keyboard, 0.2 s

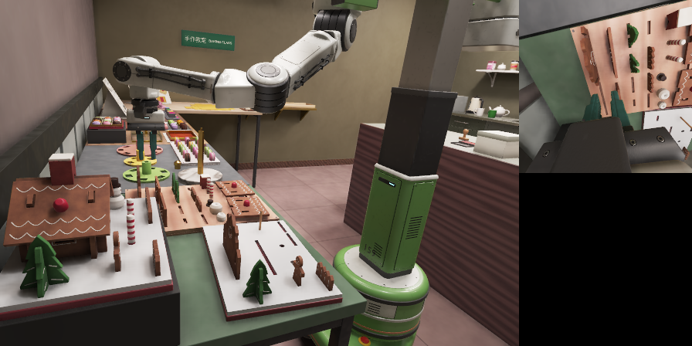R -297 251 869, 1 100 0, 93 -1 36, 21. Base. Camera 404, 2 31 95, 100 -7 0

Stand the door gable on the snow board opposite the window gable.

> a28 f4 w28 q1
